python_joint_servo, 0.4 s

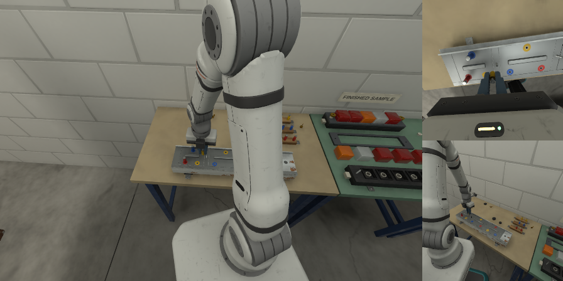R joints -8 19 134 -1 28 31, 425 48 125, 0 -1 -100, -37 -93 1, 12. Torso joints 572. Base. Head -15 52. Camera -4 131 747, 60 -17 -78, -27 -96 0
arm.servo_j([-0.134, 0.326, 2.333, -0.019, 0.486, 0.534])
arm.gripper.move(0.012)
torso.move(0.572)
base.move(0.000, 0.000, 0.000)
head.move(-0.269, 0.901)

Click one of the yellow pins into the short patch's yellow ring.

arm.servo_j([-0.216, 0.353, 2.361, 0.006, 0.429, 0.555])
arm.gripper.move(0.000)
base.move(0.000, 0.000, -0.001)
head.move(-0.268, 0.901)
